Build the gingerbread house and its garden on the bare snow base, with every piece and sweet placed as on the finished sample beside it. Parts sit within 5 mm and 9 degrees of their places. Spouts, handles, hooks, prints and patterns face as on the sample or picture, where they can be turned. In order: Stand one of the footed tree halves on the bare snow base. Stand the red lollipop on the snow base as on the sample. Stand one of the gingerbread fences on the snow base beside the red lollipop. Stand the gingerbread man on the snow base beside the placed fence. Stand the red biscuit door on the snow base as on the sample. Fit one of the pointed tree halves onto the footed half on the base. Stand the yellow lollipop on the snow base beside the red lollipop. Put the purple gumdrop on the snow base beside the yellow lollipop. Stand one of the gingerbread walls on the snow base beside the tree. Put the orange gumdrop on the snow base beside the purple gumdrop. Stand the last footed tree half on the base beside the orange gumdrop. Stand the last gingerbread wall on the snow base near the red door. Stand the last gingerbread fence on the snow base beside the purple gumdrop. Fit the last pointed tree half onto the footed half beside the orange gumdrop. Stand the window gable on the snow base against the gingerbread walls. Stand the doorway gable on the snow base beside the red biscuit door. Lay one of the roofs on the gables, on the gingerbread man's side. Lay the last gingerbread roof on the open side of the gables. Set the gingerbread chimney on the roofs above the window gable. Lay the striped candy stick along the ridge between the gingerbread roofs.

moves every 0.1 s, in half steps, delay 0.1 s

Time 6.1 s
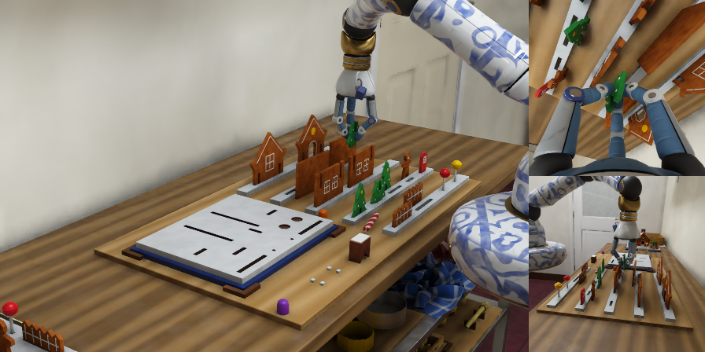C520 R549621656499600499413500548002t500487645i506504644m494504644e562532581

R438502413497504500500e483488434
R436504412e481494436
R436506412497502500500e485496440
R437504414497502500500e490496442
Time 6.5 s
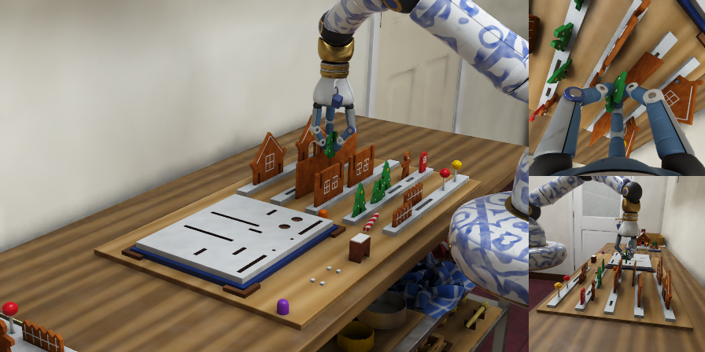C520 R535622638499600498414501550002t500487645i506504644m494504644e559530567

R438504415497502500500e490500444
R437506414497502500500e491502446
R438508413496502501500e494504449
R438506413496502501500e495506450
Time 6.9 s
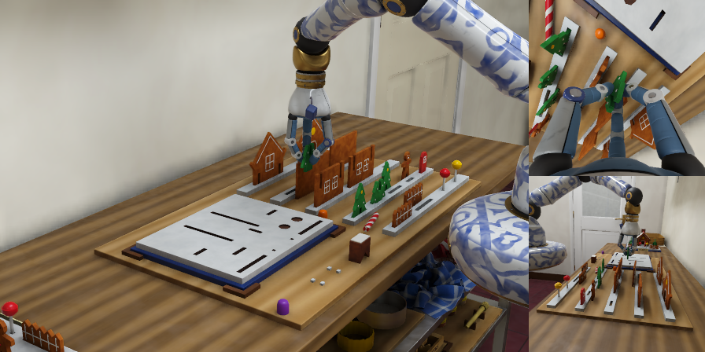C520 R521623619499600496414501552002t500487645i506504644m494504644e557530555

R438506415497502500500e493510452
R437508414497504500500
R437510414
R438512413
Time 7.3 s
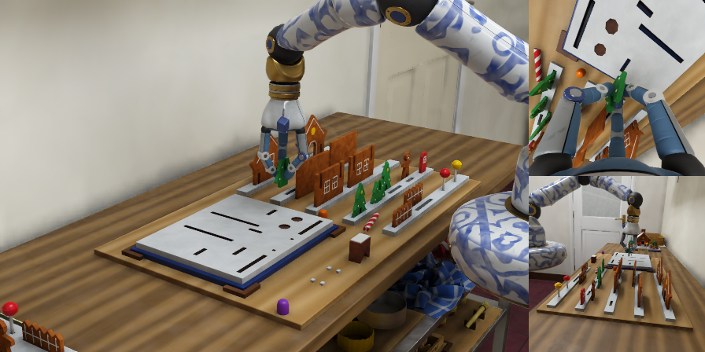C520 R508625601499600495416502554002t500487645i506504644m494504644e555532545

R440514414499502501500e490522460
R438514415497504500500e489528461
R438512415e489528467
R437512414497502503500e490528471
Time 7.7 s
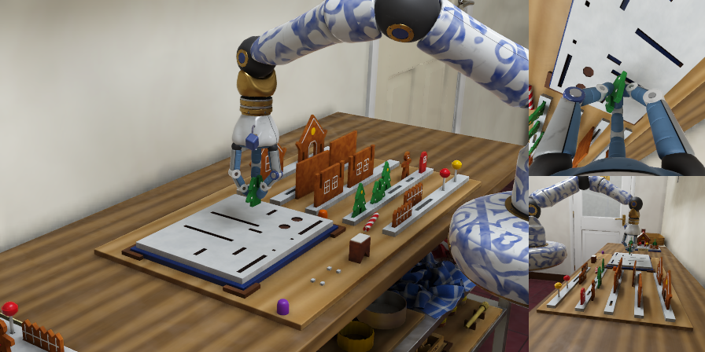C520 R494628583499600494417503555002t500487645i506504644m494504644e553538536

R437514414497502503500e490532474
R438514415e487536477
R438514415497502500500e488538481
R445514423e486538488
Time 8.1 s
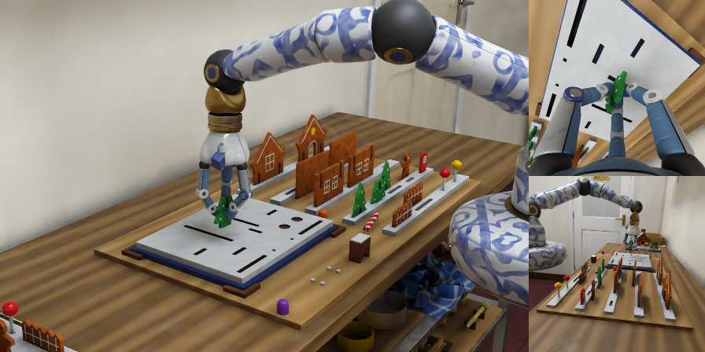C520 R480631564499600492417503556002t500487645i506504644m494504644e550546531

R455512436497502503500e488532492
R471508459497502503500e492522497
R487502482
R497500497
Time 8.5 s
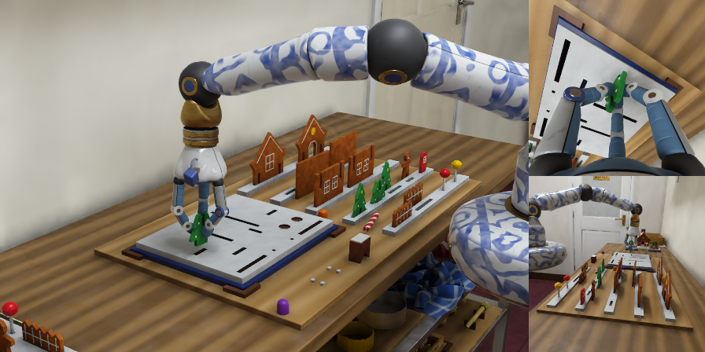C520 R473633555498600491418503557002t500487645i506504644m494504644e548551530

hold
hold
R500506506
R500514511503500500500
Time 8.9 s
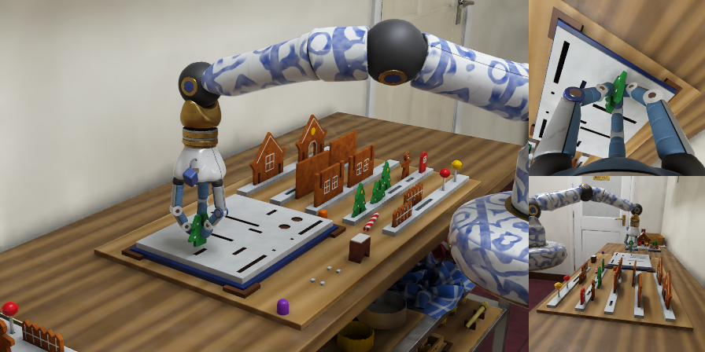C520 R473634555498600491418503557002t500487645i506504644m494504644e548551531

R500516511
R500512506
R500508503
R501508504
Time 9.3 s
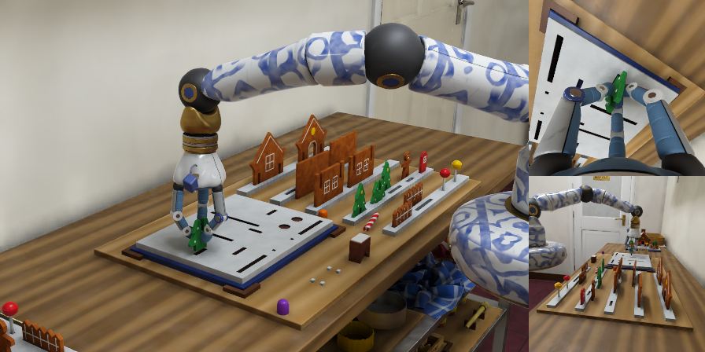C520 R473636556498600492418503557002t500487645i506504644m494504644e548553531

R501508504
R501508504
R501508501503500497500
R499510499504500496500
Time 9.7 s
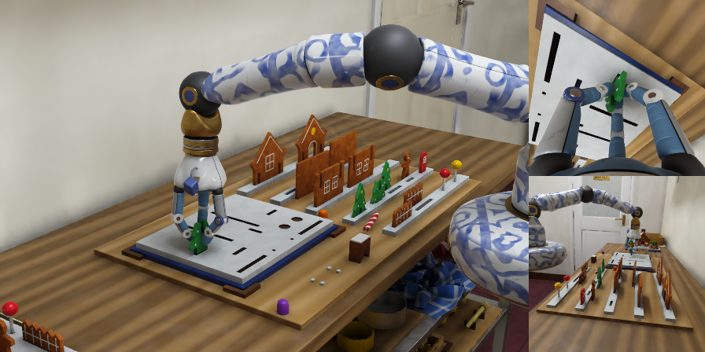C520 R474638557498600493418503557002t500487645i506504644m494504644e547554531

R499514496509500495500
R499516496510502493500t500516491i481488486
R499516499509502495500
R500514500504500496500t500517491i480488485m517487487
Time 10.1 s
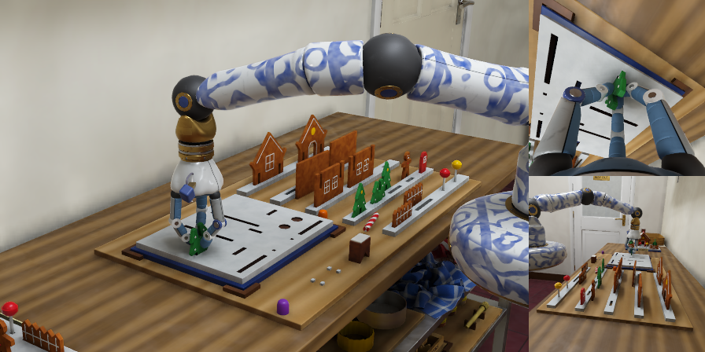C520 R473639556502600499419502558002t500488645i506504644m495505643e546557530

Ri479487484
hold
hold
R501502504
R501488504
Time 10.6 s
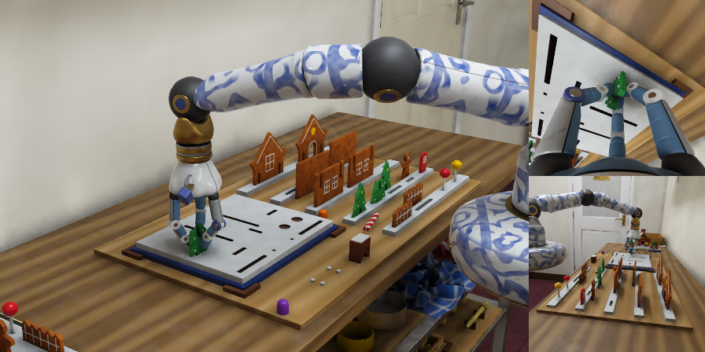C520 R473639556503600500418502558001t500488645i506504644m495505643e546557530

R503482503499500501500
R501480501496500504500i481488485m519488485
R501484501491500505500
R501492504490500507500t500516491i482489486m518489486
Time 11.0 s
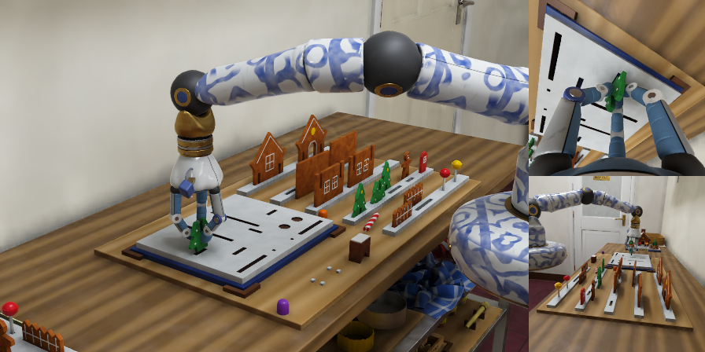C520 R473635557501600497418502558002t500487645i506504644m494504644e547554531

R500496503491500505500t500515492i483489487m517489487
hold
R500500500499500501500
Rm517489488
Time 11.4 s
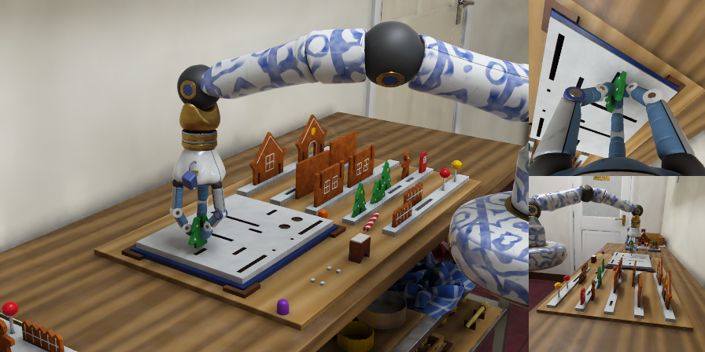C520 R473635557498600492418503558002t500487645i506504644m494504644e548552532

hold
Ri484489488m516489488
R500500500499500501500
R501502501493500504500t500514492
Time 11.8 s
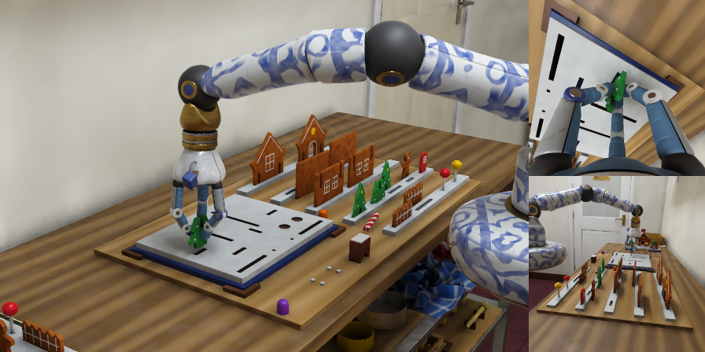C520 R473635557498600492418503558002t500487645i506504644m494504644e548552532

R503502500490500507500i484490488m516490488
R503502500490500507500
R501504499491500505500
R500506500
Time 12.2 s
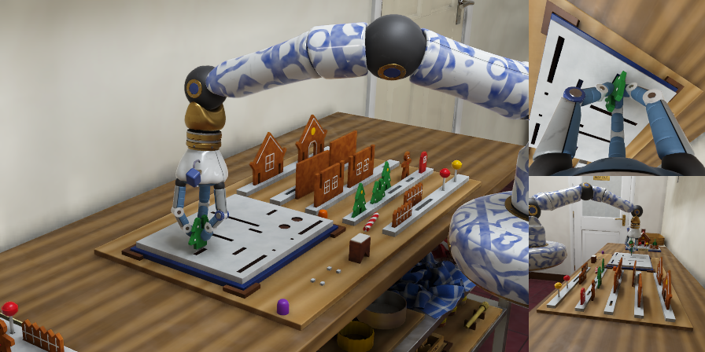C520 R474635557494599486418503557002t500487645i506504644m494505644e548549533

R500506500
R500508503
R501508504
R501508504
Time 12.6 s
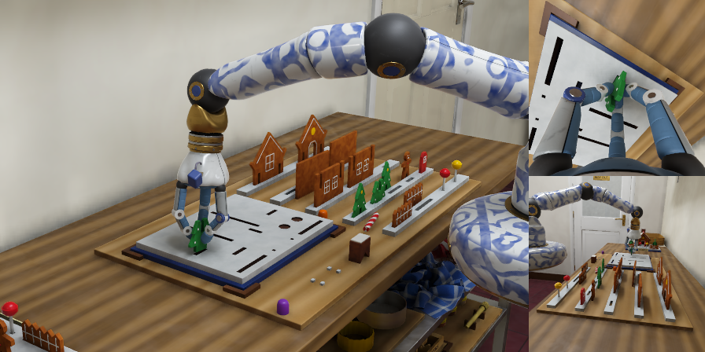C520 R474637557493599484418503557002t500487645i506504644m494505644e548550534

R500508503501500499500
R499510499506500497500e495518488
R499510496509500495500
R497510494512500492500
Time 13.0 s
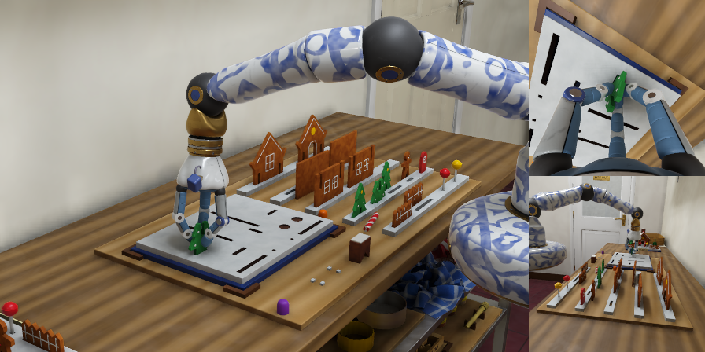C520 R473639557494599487418503557002t500487645i506504644m494505644e547553532

R499508496509500495500
hold
hold
hold
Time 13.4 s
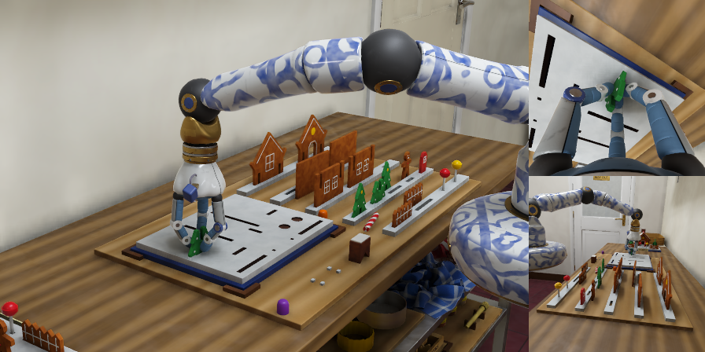C520 R473640556497600492418503558002t500487645i506504644m494505644e547555531

Rt500513493i485490489m515490489
Rt500507497i492495495m508495495
Rt500499500i499500500m501500500
Ri501500500m499500500
